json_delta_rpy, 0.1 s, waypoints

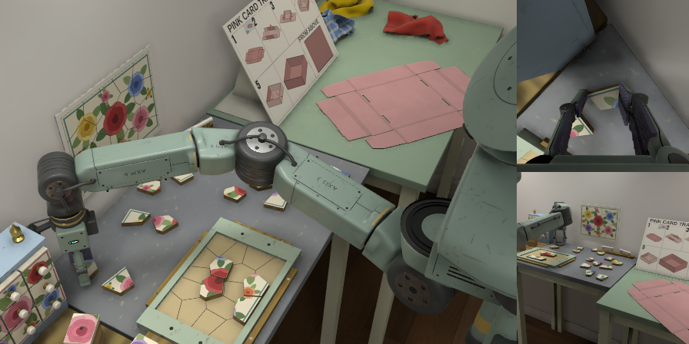R 859 186 25, 2 2 -100, 74 -67 0, 52. Base. Camera 176 680 976, 36 -65 -67, -88 -48 -1

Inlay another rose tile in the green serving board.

{"arm": {"position": {"x": -2.4, "y": -2.0, "z": 21.4}, "grip": 0.39}, "base": {"forward": -0.1, "left": 0.0, "turn_left": 0.0}}
